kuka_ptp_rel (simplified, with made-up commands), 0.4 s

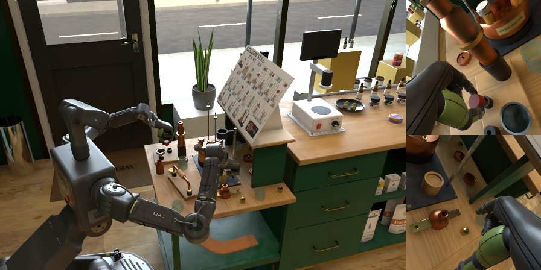R joints 73 56 -46 103 71 -87 23, 521 -277 152, 0 0 -100, 96 26 0, 72, tips 15 -12 123, 15 106 124, 6 44 75, -10 40 67, -21 39 59. L joints 67 53 -51 110 62 -82 34, 520 225 95, 2 -1 -100, -97 25 -2, 9, tips 15 -30 124, 15 -65 125, 7 -44 63, -9 -41 58, -21 -40 52. Torso joints 202. Base. Camera -263 -1205 1074, 50 70 -50, 81 -59 -1

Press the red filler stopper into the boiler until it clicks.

R: PTP_REL {A1 -0.01, A2 -0.10, A3 -0.05, A4 -0.20, A5 -0.04, A6 0.04, A7 -0.10}
L: PTP_REL {A1 6.26, A2 -6.41, A3 -0.23, A4 9.90, A5 -3.67, A6 -11.93, A7 15.13}
L: GRIP(0.0)
L: SET_index({index_x 0.2, index_y 1.1, index_z -1.0})
L: SET_middle({middle_x 0.0, middle_y -1.0, middle_z -0.5})
L: SET_ring({ring_x -0.2, ring_y -2.8, ring_z -1.7})
L: SET_little({little_x -0.5, little_y -1.3, little_z -1.2})
